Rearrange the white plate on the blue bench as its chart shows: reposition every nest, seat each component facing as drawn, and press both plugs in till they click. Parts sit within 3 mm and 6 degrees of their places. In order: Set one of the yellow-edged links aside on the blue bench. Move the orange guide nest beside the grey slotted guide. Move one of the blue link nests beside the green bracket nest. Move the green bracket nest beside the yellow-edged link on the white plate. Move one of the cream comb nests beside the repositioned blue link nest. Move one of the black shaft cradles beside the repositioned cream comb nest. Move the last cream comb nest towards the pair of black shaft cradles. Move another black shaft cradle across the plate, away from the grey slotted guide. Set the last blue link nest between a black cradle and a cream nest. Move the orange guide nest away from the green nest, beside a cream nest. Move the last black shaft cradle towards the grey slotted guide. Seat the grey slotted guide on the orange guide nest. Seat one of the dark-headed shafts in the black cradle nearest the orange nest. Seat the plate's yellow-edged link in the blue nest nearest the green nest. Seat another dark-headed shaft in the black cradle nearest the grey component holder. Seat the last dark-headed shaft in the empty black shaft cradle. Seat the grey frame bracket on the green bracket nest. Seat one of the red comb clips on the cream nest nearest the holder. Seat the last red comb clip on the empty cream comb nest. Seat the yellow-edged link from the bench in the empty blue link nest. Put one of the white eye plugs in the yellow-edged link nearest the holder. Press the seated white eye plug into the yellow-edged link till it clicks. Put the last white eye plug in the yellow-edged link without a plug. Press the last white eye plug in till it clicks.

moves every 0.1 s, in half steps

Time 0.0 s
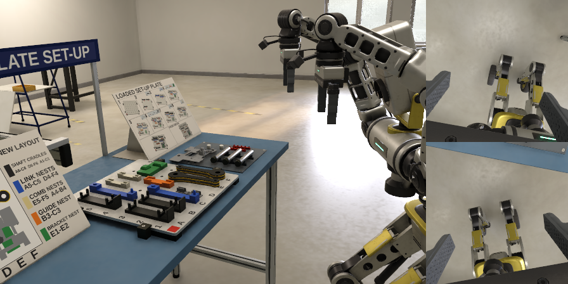C519 R562562568500600500508500600110e620537599 L569565486500600500508500600110e619543445

hold
R500496500 L500496500
R500486500e500486500 L500488500e500486500
R500474500e500472500 L500474500e500472500
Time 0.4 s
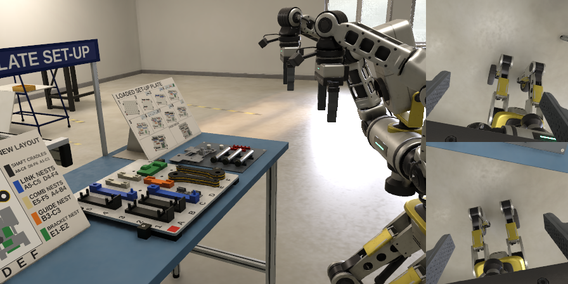C519 R562560568500600500508500600110e619536599 L569563486500600500508500600110e619542445

R500462500e500462500 L500462500e500462500
R500454500e499460497 L500452500e499458504
R500450500e497458497 L500448500e499456504
R500452500e497458497 L500452500e499456504
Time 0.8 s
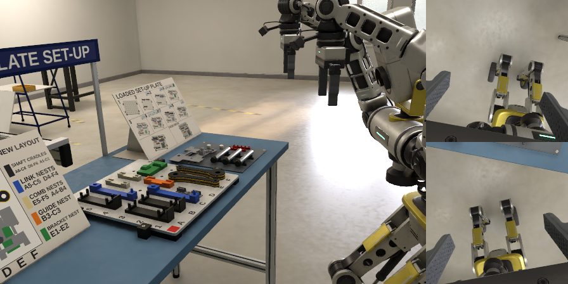C519 R562549568500600500508500600110e619528598 L569553486500600500508500600110e618533446

R500456500e498458499 L500456500e499458502
R500460500e500458500 L500462500e501458498
R500460500e501458503 L500462500e501458498
R500460500e502458501 L500460500e501458498
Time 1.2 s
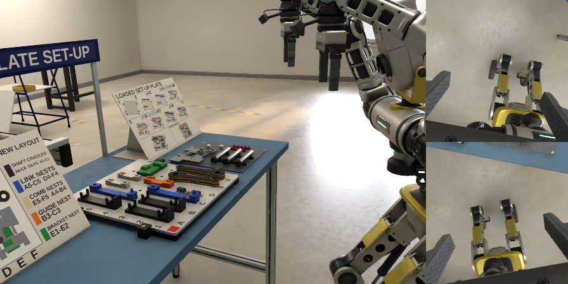C519 R562540568500600500508500600110e619519598 L569544486500600500508500600110e618524446

R500460500e500458500 L500458500e500458500
R500456500e498458499 L500456500e500458500
R500456500e498458499 L500456500e500458500
R500458500e500458500 L500458500e500458500
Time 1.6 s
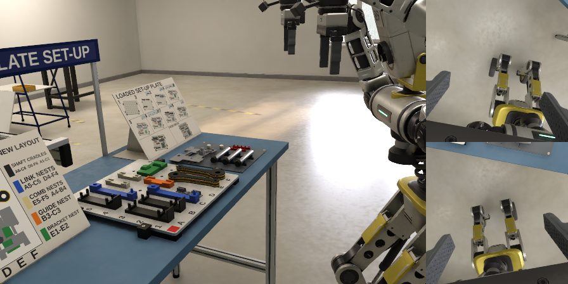C519 R562531568500600500508500600110e619510598 L569535486500600500508500600110e618515446

R500460500e500458500 L500460500e500458500
R500460500e500458500 L500460500e500458500
R500464500e503458503 L500466500e501460496
R500476500e504460506 L500476500e501466492
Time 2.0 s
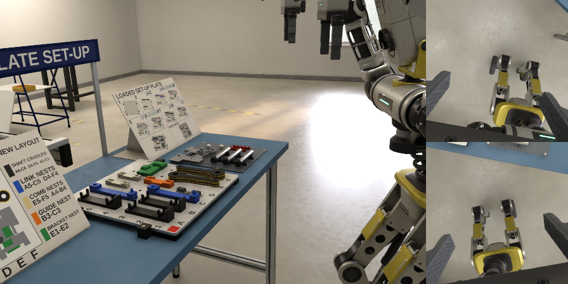C519 R562524568500600500508500600110e619501598 L569527486500600500508500600110e618506446

R500490500 L500488500
hold
hold
hold
R500498500
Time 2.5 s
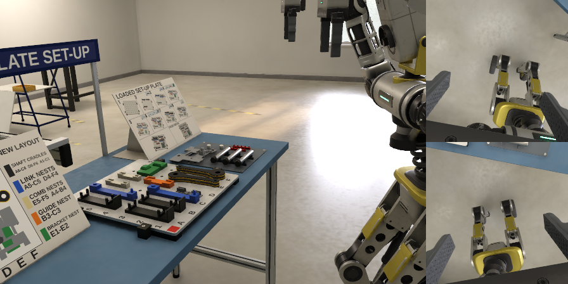C519 R562523568500600500508500600110e620498599 L569526486500600500508500600110e618504445

hold
B494500508
B484500524
L505498497 B473499542
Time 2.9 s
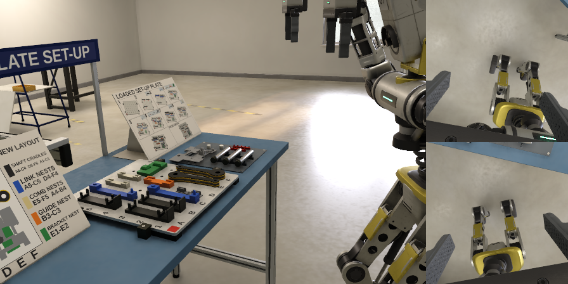C519 R564523564500600500504500600110e620498597 L575526482501600500504500600110e624504444

R506496496 L508498494 B464498556
R503498497 B458498563
B457498565
B460498560
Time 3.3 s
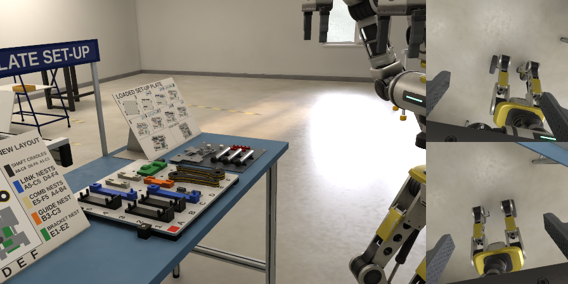C519 R578523545500600500485500599110e627498590 L605526467500600500485500599110e658504439

B467498550
B477499535
L495500503 B490499517
B502500508
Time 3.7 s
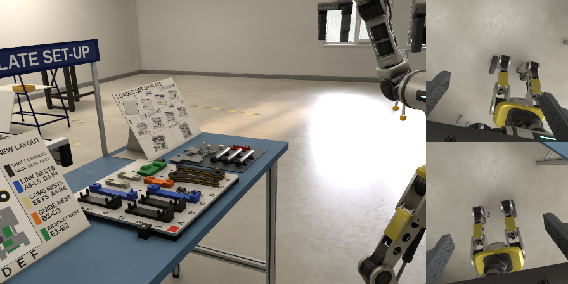C519 R587522538500600500476500597110e631498586 L620526463500600500477500597110e679504439

R495502503 B511500513
B518500526
B525501539
R499500497 B532502550
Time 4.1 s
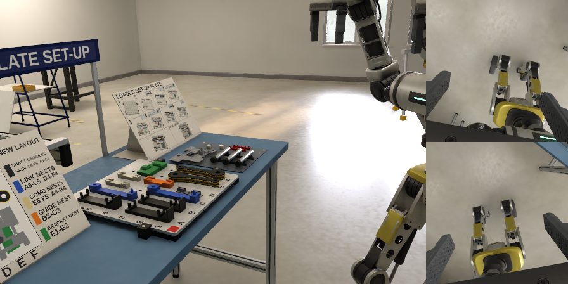C519 R578523528500600500468500595110e621498581 L618526455500600500468500595110e679504438

B538502560
L499502497 B542502568
R499500497 L501500498 B546503573
B548504576
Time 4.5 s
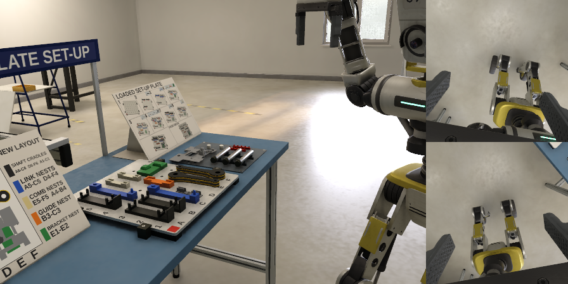C519 R564523500500600500449500586110e597498561 L618526437500600500450500586110e682504432

B550504578
B550504578
R502500501 B548503576
B545503572
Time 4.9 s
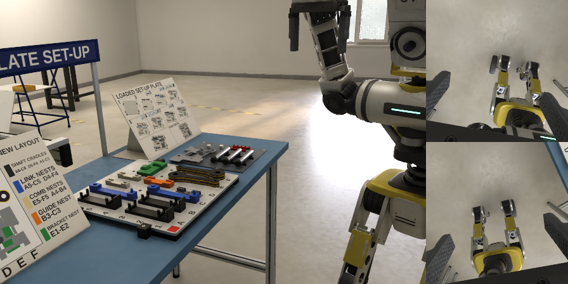C519 R556523465500600500431500572110e574498532 L623526416500600500431500573110e686504426

B541503566
B537502558
B531501548
B524501537
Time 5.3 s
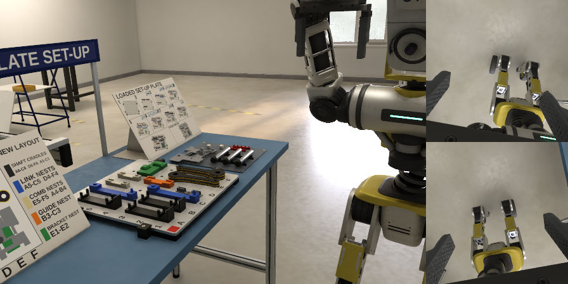C519 R556523440500600500420500560110e562498508 L630526403500600500420500560110e690504423

B516501525
R501498503 L501500503 B508500513
R499498504 L499500504 B503500501
B505500490
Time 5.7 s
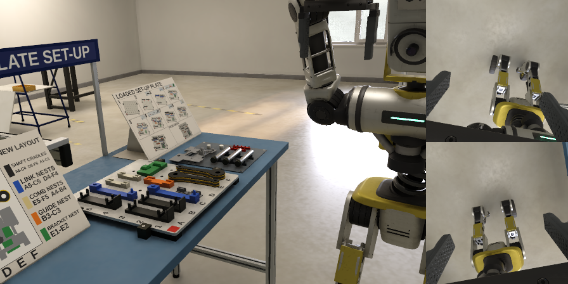C519 R556523436500600500418500558110e559498501 L631526400500600500419500558110e691504422

B512500481
B519499472
R497502497 L496502494 B525499462
R497502501 L496500499 B530499453
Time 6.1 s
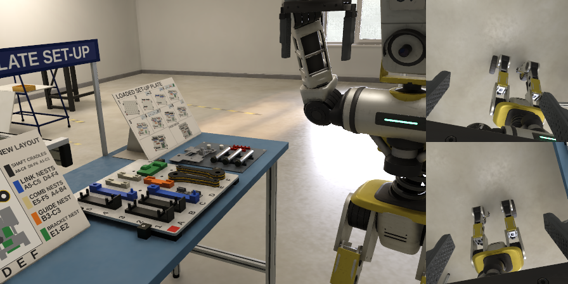C519 R547523436500600500423500564110e555498501 L619526395500600500423500564110e680504412

B535498446
R498500499 L498500499 B539498439
B543497432
R497500501 B547497427
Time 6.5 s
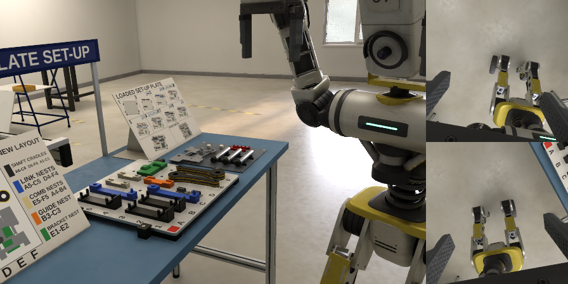C519 R526523440500600500436500577110e545498503 L589526387500600500436500577110e653504392

L497500501 B549497423
B551496420
B552496418
B552496418
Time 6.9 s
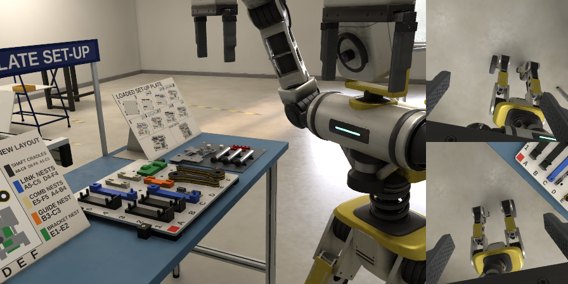C519 R500523451500600500456500590110e534498507 L549526384500600500456500590110e612504375

B552496418
B551496419
B549496422
B547497426
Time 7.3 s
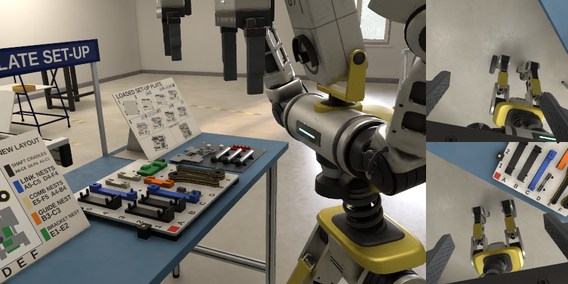C519 R477523468500600500478500598110e523498515 L509526391500600500478500598110e568504367

B544497431
B540498437
B535498444
B530499452
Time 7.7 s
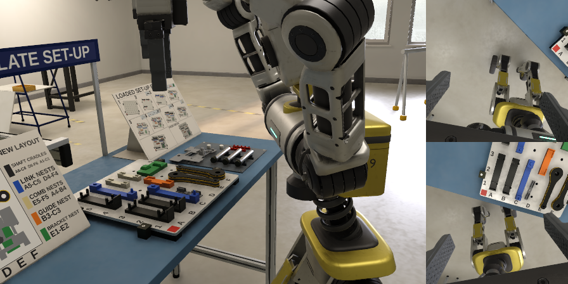C519 R461523487500600500499500600110e517498522 L476526405500600500499500600110e532504369

B525499460
L503500499 B520499469
R501500498 B514500478
B508500488
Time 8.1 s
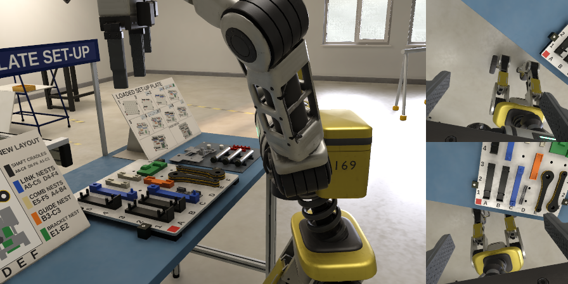C519 R455523495500600500508500600110e514498526 L464526413500600500508500600110e514504372

L503498497
R503498497
hold
R500500500
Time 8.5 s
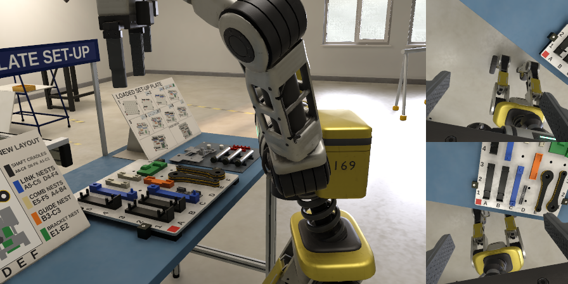C519 R456523495500600500508500600110e513498526 L464526413500600500508500600110e513504372

hold
hold
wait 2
R499504502
R496512505499500496500
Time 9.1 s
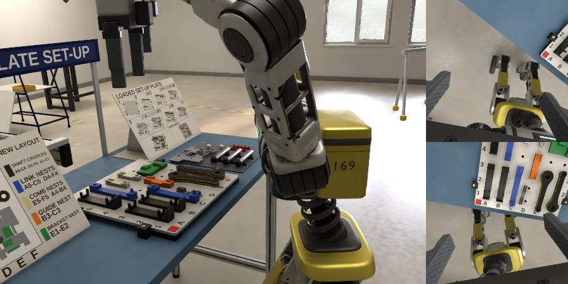C519 R456523495500600500508500600110e513498527 L464526413500600500508500600110e513504372

R492526510500500494500
R489542515499500489500e474516527
R487556521499502485500e465524541
R487570527499502483500e459532550
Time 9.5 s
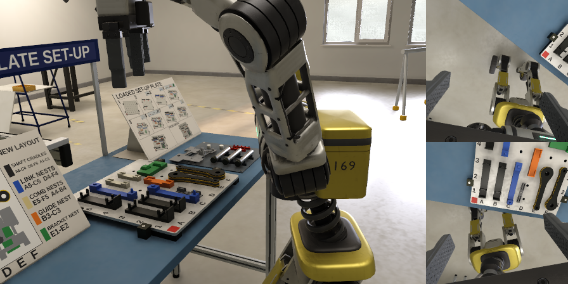C519 R454531498508600499508500600110e508501532 L464526413500600500508500600110e513504372

R488584530499500483500e459540556
R491594533498498480500e457550562
R497600535498498480500e457558568
R503606537497500482500e459568573
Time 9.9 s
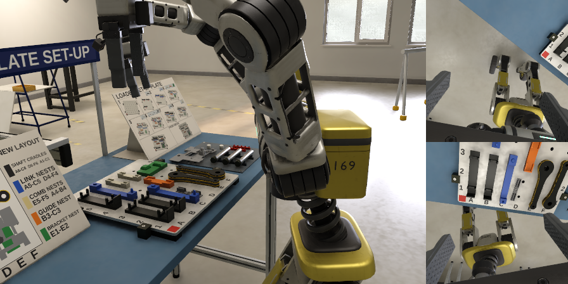C519 R452551505522598499508500600110e499511545 L464526413500600500508500600110e513504372

R509610537496500486500e466580577
R515612538495500488500e474590580
R519612538496502492500e483596579
R526608538497504497500e496598577
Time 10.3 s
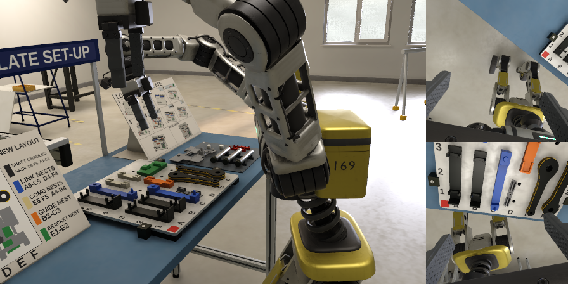C519 R455575513530595496508502600110e493530561 L464526413500600500508500600110e513504372

R530602537496508501500e510598573
R534596538496510505500e527596572
R536590539498512508500e538592565
R538580540499516510500e547586557
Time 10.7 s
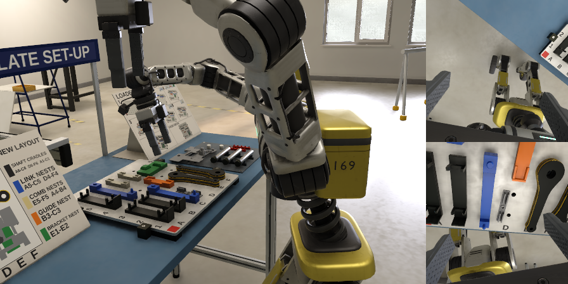C519 R461593521528596492514504599110e498550577 L464526413500600500508500600110e513504372

R539572540501518511500e557576552
R539562542502518513500e565564546
R538552540506518515500e565550538
R536544539508520515500e568538531 Le499502502
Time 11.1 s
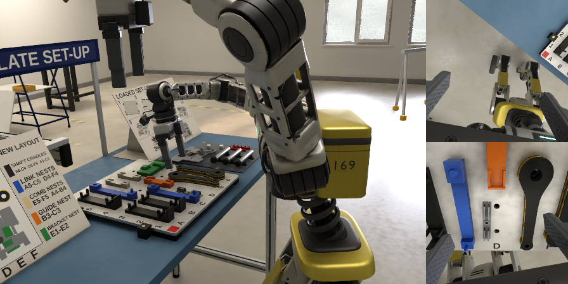C519 R470609530516598490528505596110e511564587 L464526413500600500508500600110e513504372

R534536536508518513500e565528526
R533528534508516513500e561518520 Le499500502
R530522531509514511500e554514514
R524516525510510509500e544506512
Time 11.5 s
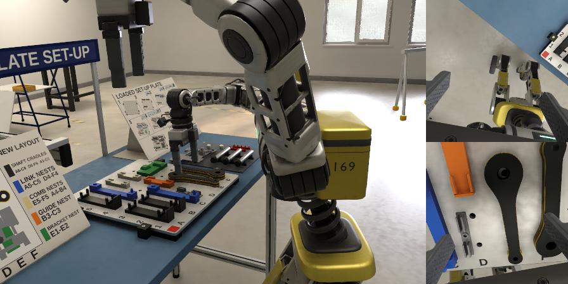C519 R477616538505600495539502592110e525569591 L464526413500600500508500600110e513504373

R519512519508508507500e535502509
R514506515506506506500e524500504
R510502509503504503500e518500504
R505502504
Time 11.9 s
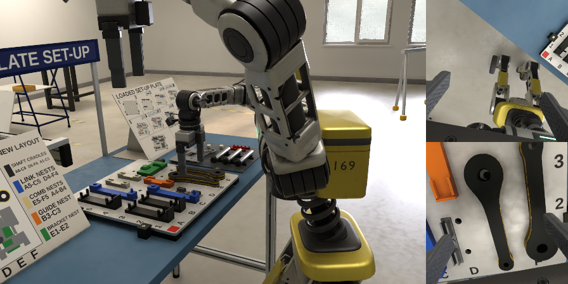C519 R480617541500600500543500590110e530569592 L464526413500600500508500600110e513504372

R502502501500500500500
hold
R500500500
R500500500500500500460
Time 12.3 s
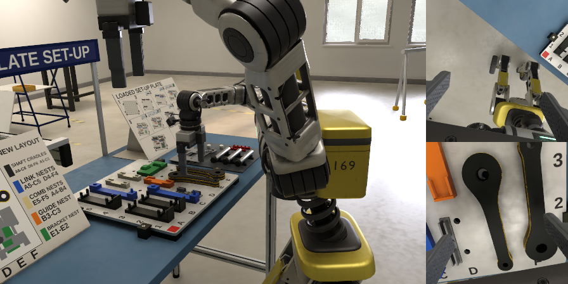C519 R480618541500600500544500590110e531569593 L464526413500600500508500600110e513504372

R498506499500500500460
R496516499502500501460
R495520496502500501461
R497520497
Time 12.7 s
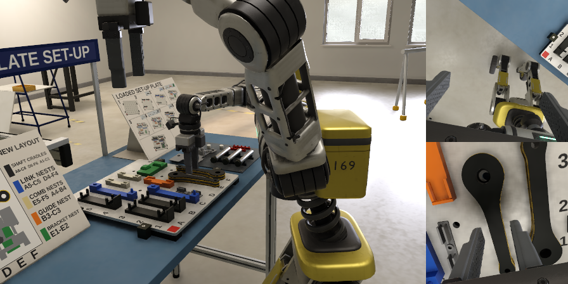C519 R480621541500600501544500590032e530570592 L464526413500600500508500600110e513504372

R496522499
R498530499
R500532500
R502530501
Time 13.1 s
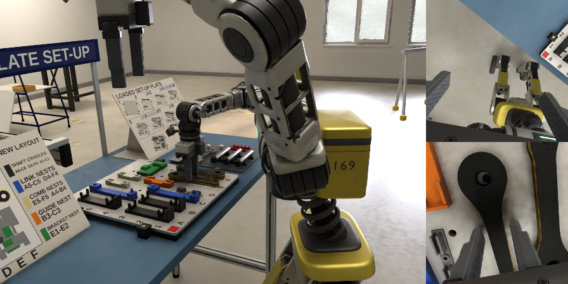C519 R479627541500600501544500590032e530572592 L464526413500600500508500600110e513504372

R500520500
R500510500
hold
hold
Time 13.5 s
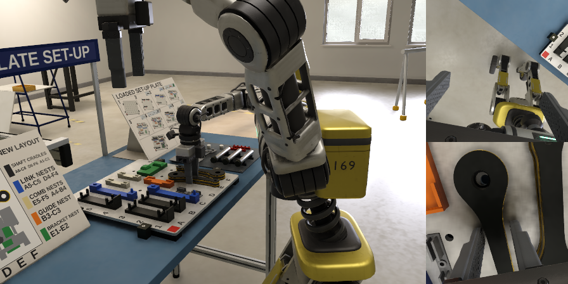C519 R479629541500600501544500590032e530572592 L464526413500600500508500600110e513504372

R500500500500500500478
hold
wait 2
R499498497
R497484495
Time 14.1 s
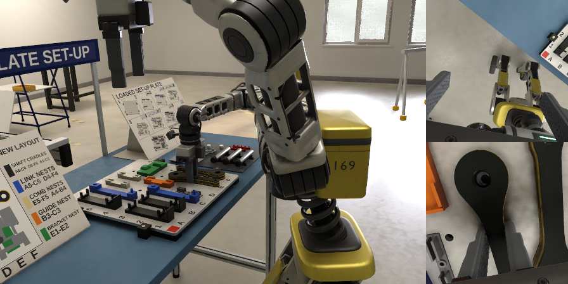C519 R479629540500600501544500590020e530572592 L464526413500600500508500600110e513504372

R494466485
R481448460
R469440433500502500500
R460456416
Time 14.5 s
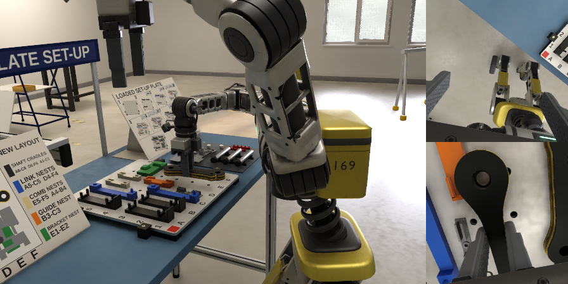C519 R477621535500600500544500590020e519573589 L464526413500600500508500600110e513504372

R455480405
R454494401
R455500399500502500500e398508427
R455500399e408500422
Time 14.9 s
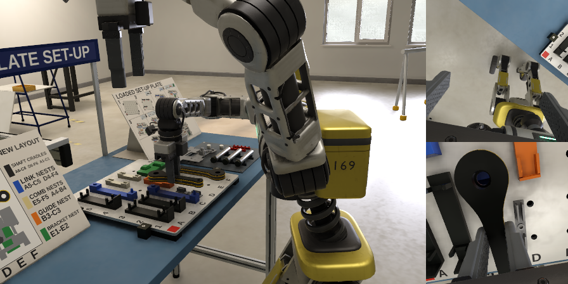C519 R466617512501600501545499589020e495576576 L464526413500600500508500600110e513504372

R454500401e420490421
R454500401e429480416
R454500401497502501500e439484417
R454500401
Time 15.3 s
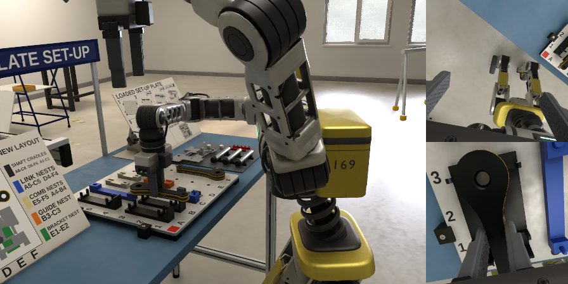C519 R458617493501600501545499589020e479573557 L464526413500600500508500600110e513504372

R453502400499502502500
R453512400
R456528404
R460556416
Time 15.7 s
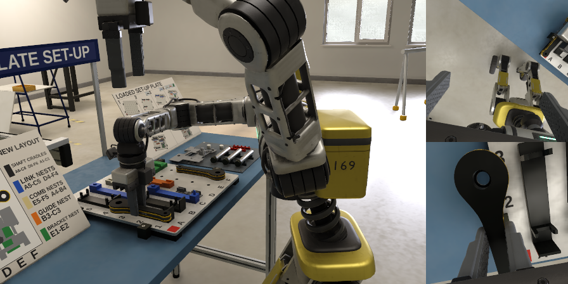C519 R447620469501600501547499588020e471573536 L464526413500600500508500600110e513504372

R469572435
R481562462
R490540484497502501500
R497520497
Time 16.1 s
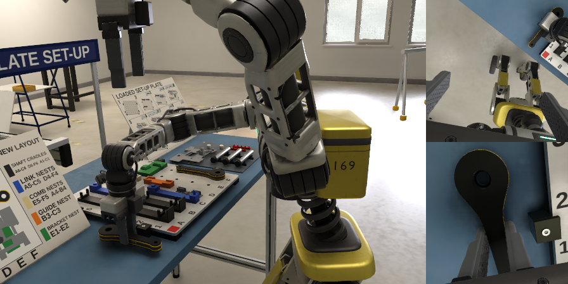C519 R443632460500600501547499588020e470579526 L464526413500600500508500600110e513504372

hold
hold
hold
R500504500500498500500
R500510500
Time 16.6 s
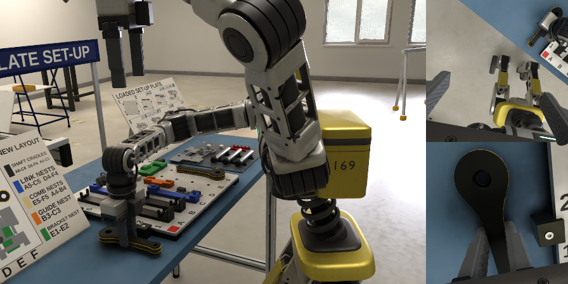C519 R442633459500600500547500588020e470579526 L464526413500600500508500600110e513504372

R500512500
R500508500
R500504500
hold
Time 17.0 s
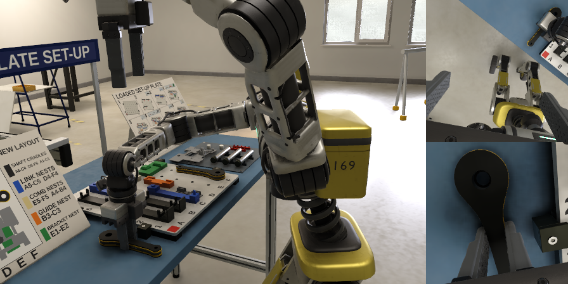C519 R442635459500600500547500588020e470580526 L464526413500600500508500600110e513504372

hold
R500500500500500500510
R500500500500500500508
hold
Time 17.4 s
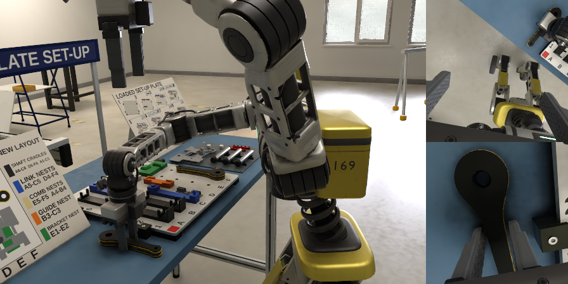C519 R442635459500600501547500588028e470580526 L464526413500600500508500600110e513504372

hold
R500492500
R500478500
R501454511
